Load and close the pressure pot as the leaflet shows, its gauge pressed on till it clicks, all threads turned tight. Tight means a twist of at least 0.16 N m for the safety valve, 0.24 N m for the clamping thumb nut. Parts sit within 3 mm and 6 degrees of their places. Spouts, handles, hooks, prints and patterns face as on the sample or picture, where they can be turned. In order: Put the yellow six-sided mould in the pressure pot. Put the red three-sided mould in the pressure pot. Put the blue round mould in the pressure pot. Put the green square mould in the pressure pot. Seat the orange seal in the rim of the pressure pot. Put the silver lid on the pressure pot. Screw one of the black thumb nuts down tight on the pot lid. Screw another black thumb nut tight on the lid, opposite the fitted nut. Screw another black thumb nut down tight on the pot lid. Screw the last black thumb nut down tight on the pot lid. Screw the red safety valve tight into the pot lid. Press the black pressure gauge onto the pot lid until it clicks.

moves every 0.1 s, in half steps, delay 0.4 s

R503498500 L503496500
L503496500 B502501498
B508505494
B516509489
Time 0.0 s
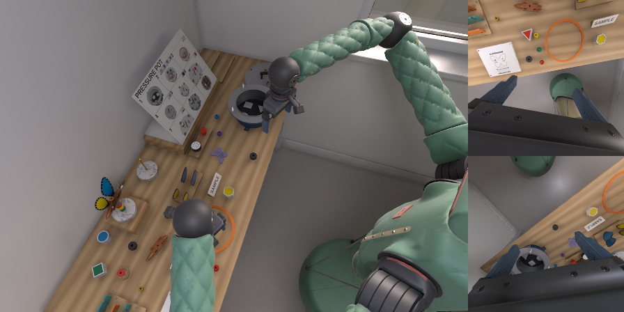C560 R532699400500600500431500428110e637663468 L476700296500600500569500572110e489679175

R498500501 B523513483
B529516479
B533518476
B535520474
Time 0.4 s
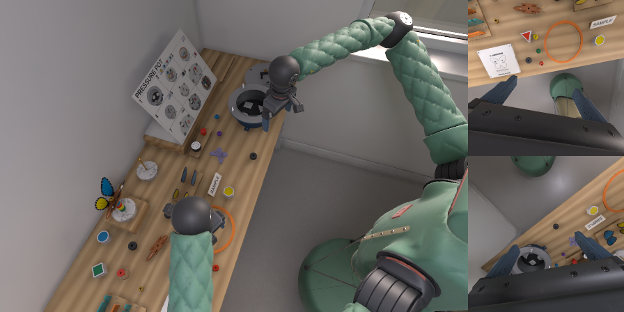C560 R531699403500600500430500429110e636663469 L473700300500600500570500571110e483678179

B534519475
B531517477
B528515480
B521512485
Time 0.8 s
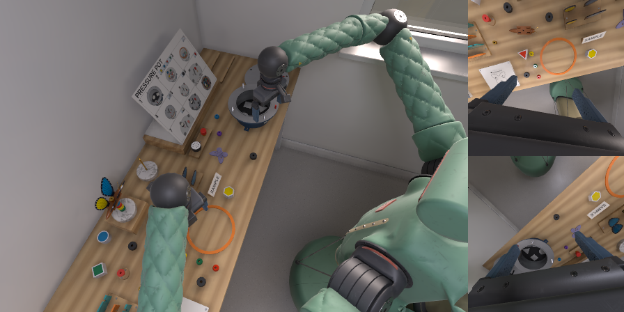C560 R523699415500600500425500434110e634663473 L458701316500600500575500566110e461678195

B513508490
hold
hold
hold
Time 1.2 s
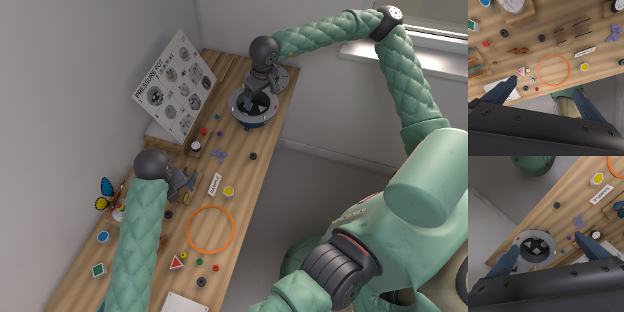C560 R518699425500600500421500438110e632663477 L447701330500600500579500562110e443679209

hold
hold
hold
hold
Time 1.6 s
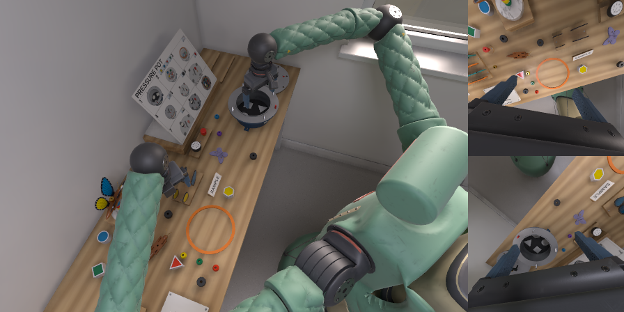C560 R519698426500600500421500439110e632662477 L447700332500600500579500561110e441679211

hold
hold
hold
hold
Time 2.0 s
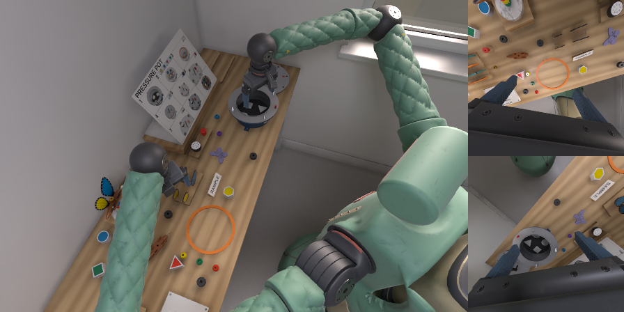C560 R518699426500600500421500439110e632663477 L446701332500600500579500561110e441679211

hold
hold
Re490502502 Le499492504
R504498499 L504498499
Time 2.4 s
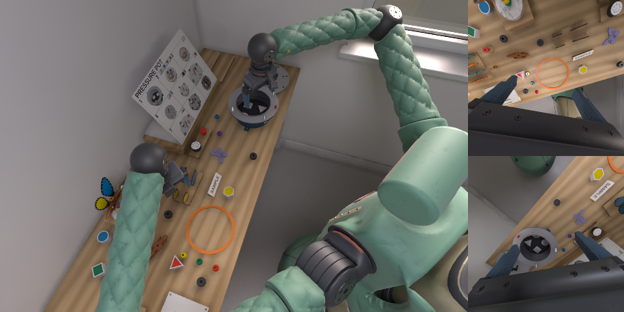C560 R518699426500600500421500439110e632663477 L447700332500600500579500561110e441679211

Re492498503 Le497488503
Re492496503 Le497486503
Re492494503 Le497484503
Re492496503 Le497486503
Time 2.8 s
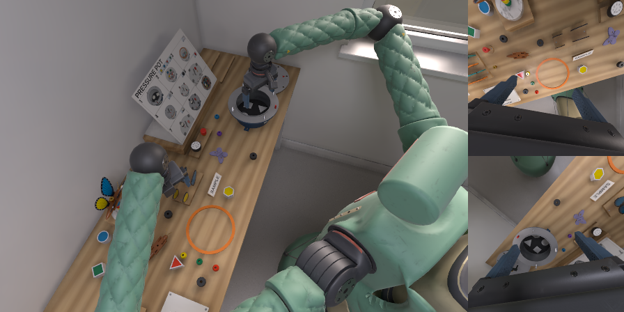C560 R518699426500600500421500439110e632662477 L447700332500600500579500561110e441678211

Re492492503 Le497482503
R503498500e490492504 Le497480503
Re490492504 Le497478503
Re490490504 Le497476503
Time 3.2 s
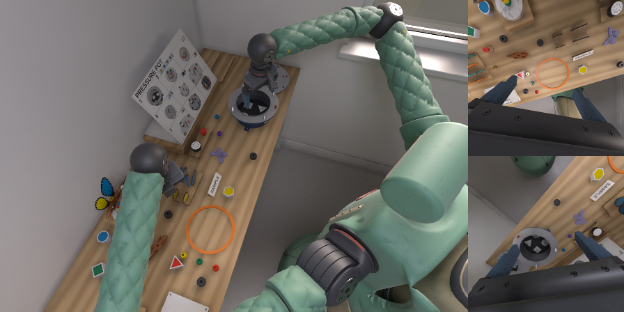C560 R518699426500600500421500439110e632660478 L447701332500600500579500561110e441676210

Re492488506 L503498500e497474503
Re492486506 Le497472503
Re490486504 Le499472501
Re490486504 Le499472501
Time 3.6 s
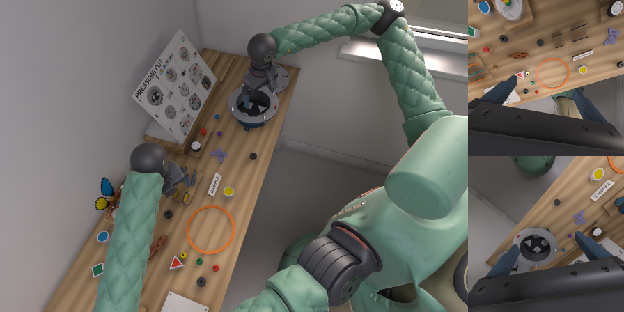C560 R518699426500600500421500439110e632657479 L447701332500600500579500561110e441673209

Re490486504 Le497470503
Re490484504 Le497466503
Re490486504 Le497466503
Re490486504 Le497466503
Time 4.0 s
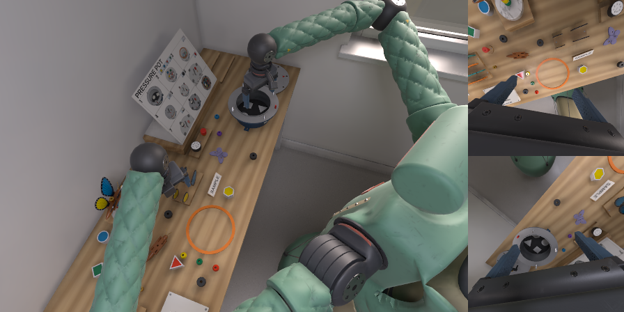C560 R518699426500600500421500439110e632653480 L447701332500600500579500561110e441668208

Re490484504 Le497464503
Re490482504 Le497462503
Re490484504 Le497460503
Re489482503 Le497458506
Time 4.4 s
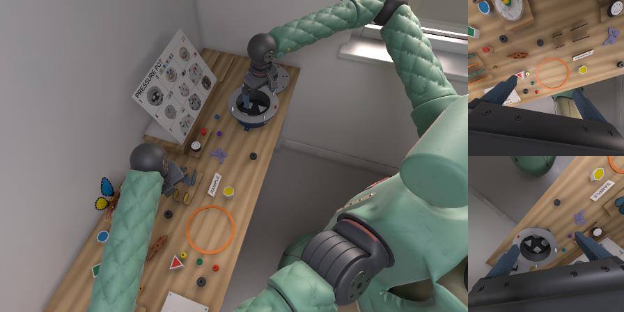C560 R518699426500600500421500439110e632649481 L447701332500600500579500561110e441663207

Re489484503 Le497458506
Re489484503 Le497458506
Re490484502 Le496456507
Re490484502 Le496458507
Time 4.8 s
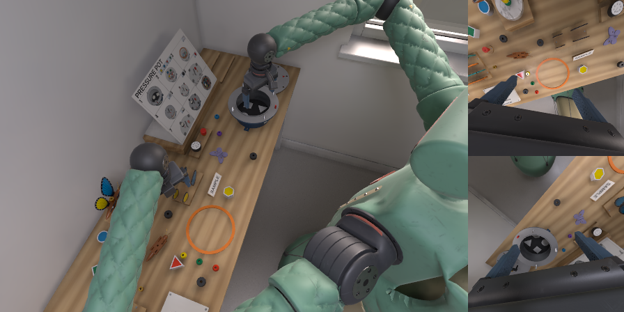C560 R518699426500600500421500439110e631644482 L446701332500600500579500561110e441656206

Re490486502 Le496460507
Re490488502 Le495460509
Re490488502 Le495456509
Re489486500 Le493454510
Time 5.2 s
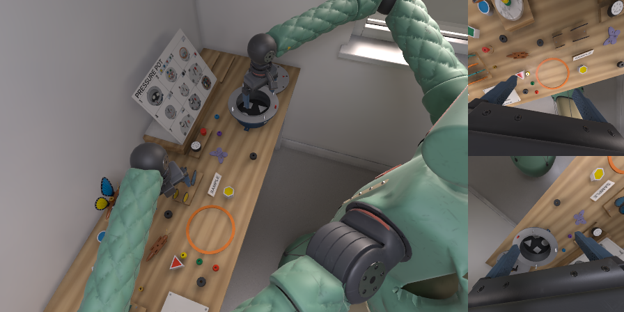C560 R518699426500600500421500439110e631639483 L447701332500600500579500561110e442649206

Re489484500 Le493454510
Re489484500 Le493452513
Re489486500 Le493450513
Re489488500 Le492452514
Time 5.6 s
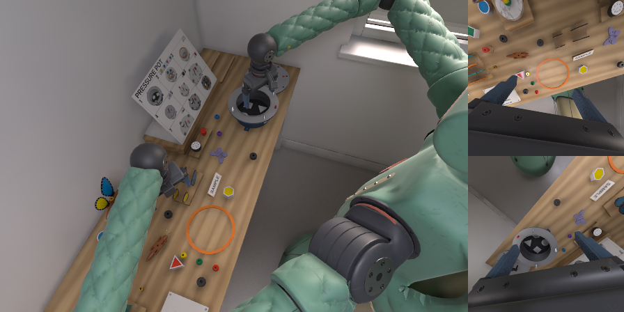C560 R518699426500600500421500439110e631635483 L447701332500600500579500561110e441642206

R503496500e489486500 L503494500e492450514
Re489482500 Le490446516
Re489484500 Le492450517
Re490490499 Le490458516
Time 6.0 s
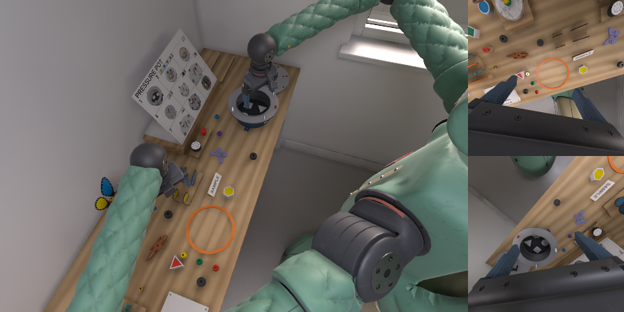C560 R518699426500600500421500439110e630631483 L447701332500600500579500561110e441635206

Re490494499 Le492462514
Re490494499 Le490464516
Le492470514
Re490496499 Le492470514
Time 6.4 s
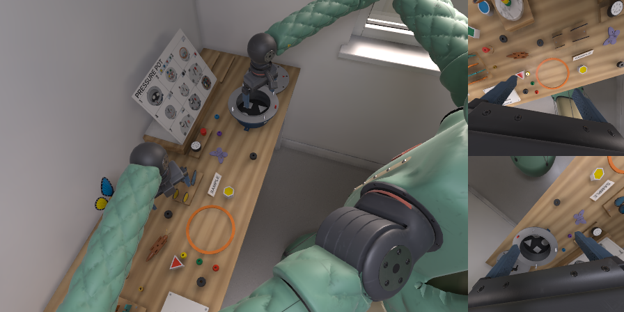C560 R518699426500600500421500439110e629627483 L447701332500600500579500561110e441627207

Re490498499 Le492474514
hold
R504496499e490500499 L504494499e492478514
R504496499
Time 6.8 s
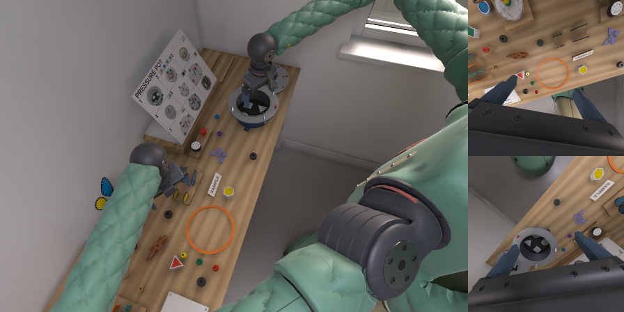C560 R518699426500600500421500439110e629625483 L447701332500600500579500561110e440622208

hold
hold
hold
R495506485500498500460 L501480496
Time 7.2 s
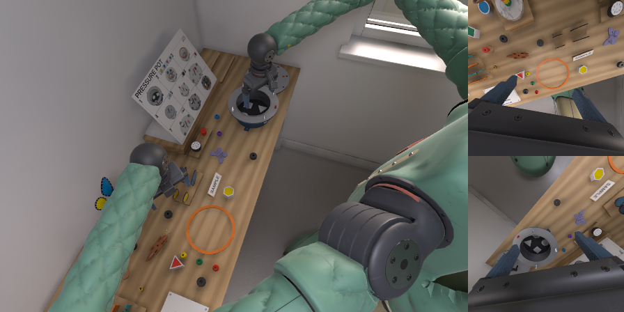C560 R518699426500600500421500439110e629624483 L446700332500600500579500561110e440620208

R487518465500498500460 L497464492
R475532440500496500460 L488470483e504518487
R465542421500494500469 L483488478
R457552406500490500500 L487502482
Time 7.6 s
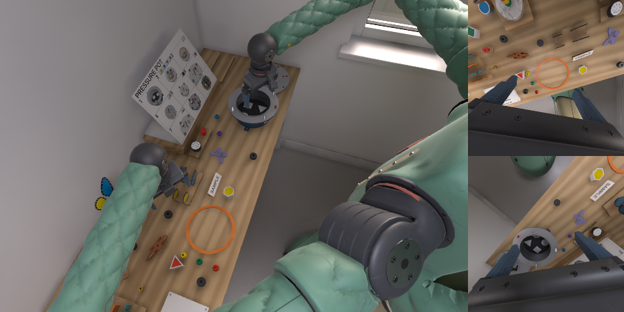C560 R517700425500600500421500439110e628625483 L446699332500600500579500561110e440621208

R454556400501490501500 L494502492
R454558398500488503500e397544460
R454560398499488501500e397546454
R454558398499488501500e396546447
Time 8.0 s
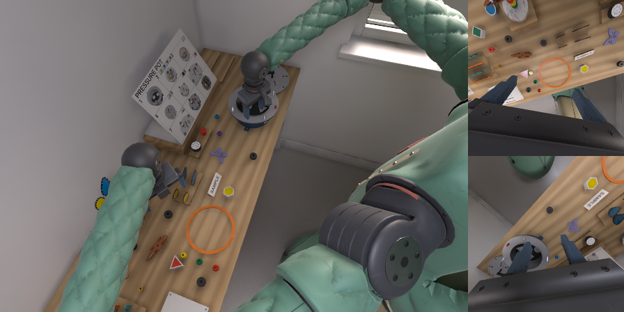C560 R510709410501600500424501435058e613631479 L443696328500600500579500561110e443626203

R457558398500488500500
R456562396501486501500
R456566402500486503500
R460578412499488501500
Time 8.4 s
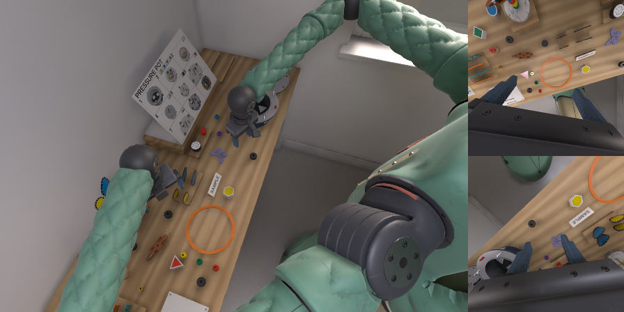C560 R499722389501600500430500429058e592639470 L443697328500600500579500561110e443626203

R469590426499490501500
R479588452500492503500 L504496501
R491582472499494501500
R498560490500496500500
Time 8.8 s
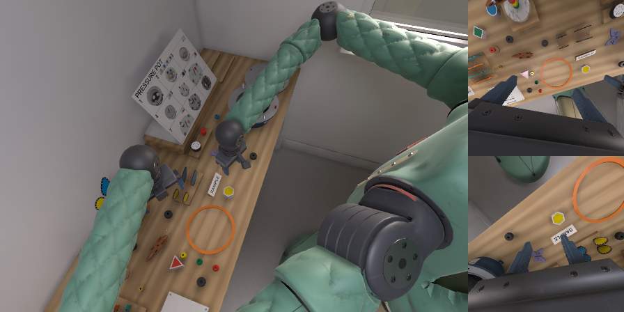C560 R490737368501600500437500422058e573650457 L443697328500600500579500561110e443626203

R501544496
R500522500
R503510500
hold
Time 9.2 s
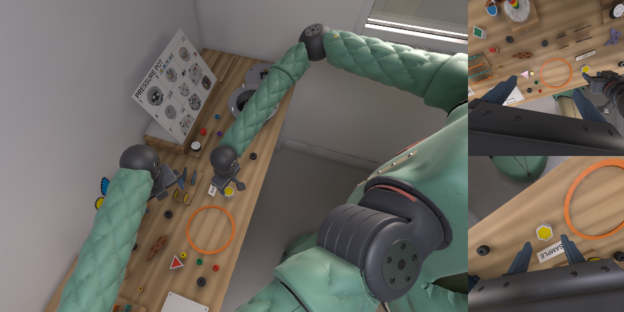C560 R486755361501600500441500420058e568661450 L443697328500600500579500561110e443626203

hold
hold
hold
hold
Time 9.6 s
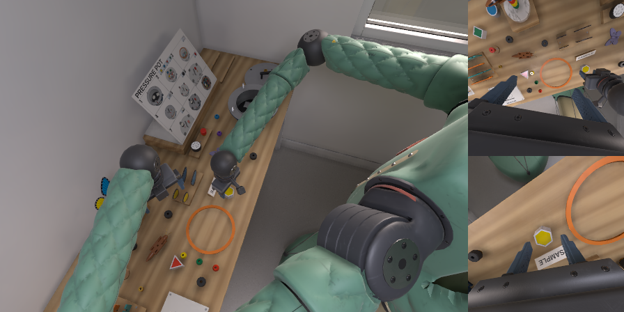C560 R486758361500600500441500419058e567663449 L443697328500600500579500561110e443626203

R506496500 L506494500
R506494500 L507492498
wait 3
R502512507
R502526513499502501500
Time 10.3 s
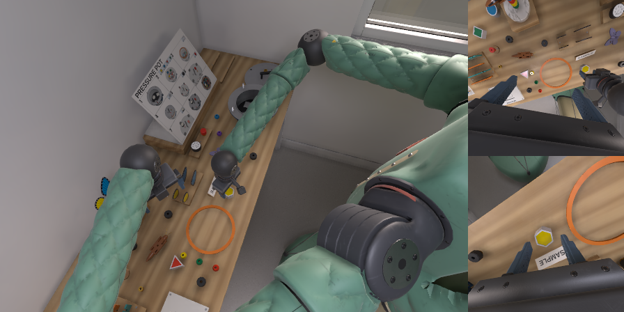C560 R486758361500600500441500419058e568663449 L443696328500600500579500561110e443626203

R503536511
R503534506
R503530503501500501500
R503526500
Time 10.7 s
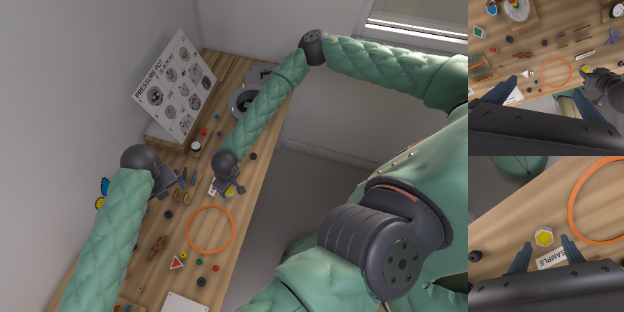C560 R486761362500600500440500420058e569664449 L443696328500600500579500561110e443626203

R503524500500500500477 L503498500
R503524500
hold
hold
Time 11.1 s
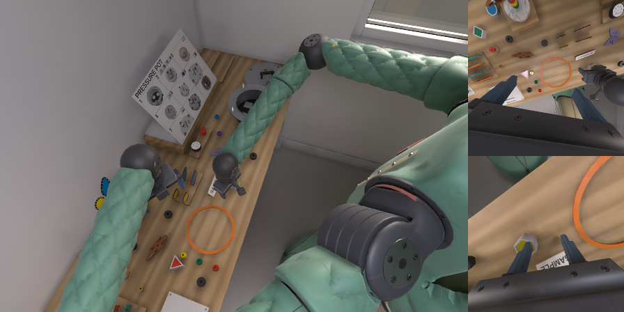C560 R486766363500600501440501420058e569667448 L444696328500600500579500561110e443626203

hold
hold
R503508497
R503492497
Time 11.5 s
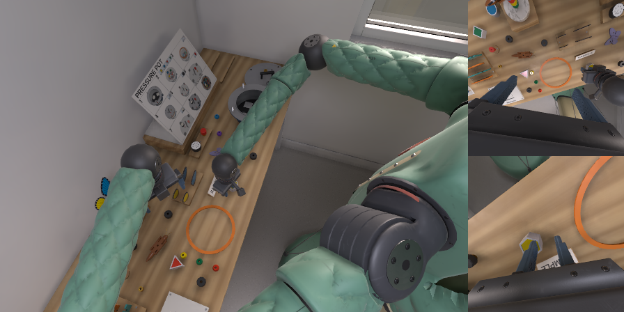C560 R486766363501600502440502420035e568667447 L444696328500600500579500561110e443625204

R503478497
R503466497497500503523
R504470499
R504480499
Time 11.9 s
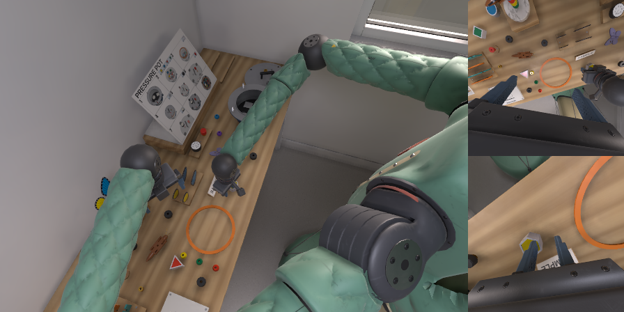C560 R486766363501600501440502420035e568667448 L443697328500600500579500561110e443626203

R504490499
hold
hold
hold
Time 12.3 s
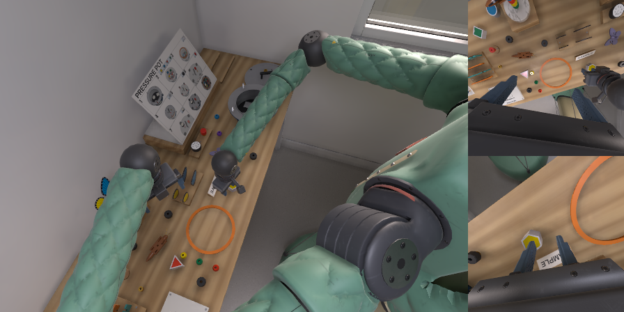C560 R486761363500600500440500420058e569664450 L443696328500600500579500561110e443626203

hold
hold
R510500513
R517504525500498500500
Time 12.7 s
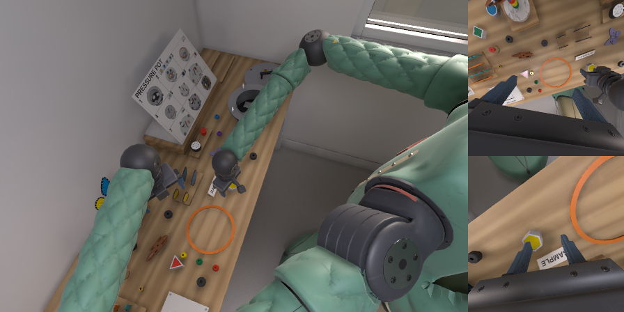C560 R486761363500600500440500420058e569664450 L443696328500600500579500561110e443626203

R522508535
R522514532500498500500
R515522522500498500500
R507528507
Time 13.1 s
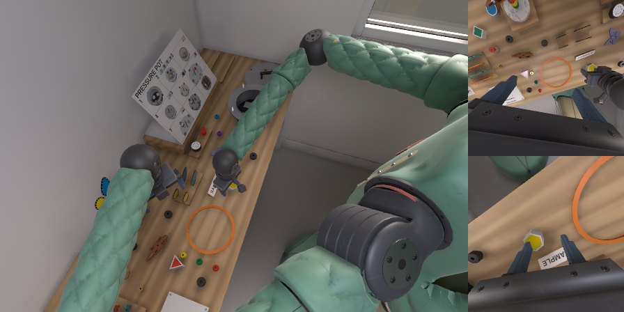C560 R488761366500600500440500420058e571664451 L443696328500600500579500561110e443626203

R503528500
R501524499
hold
R503502500
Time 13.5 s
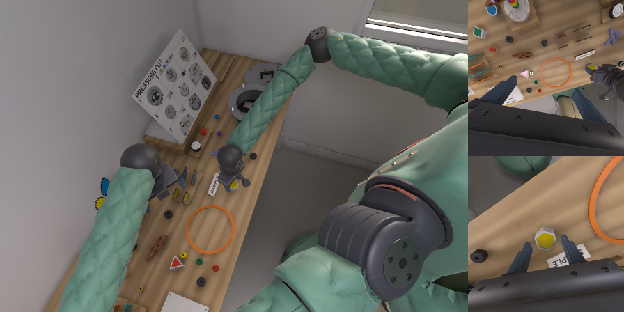C560 R491766370500600500442500419058e574665453 L443696328500600500579500561110e443626203

R503498500501500501477
hold
hold
hold
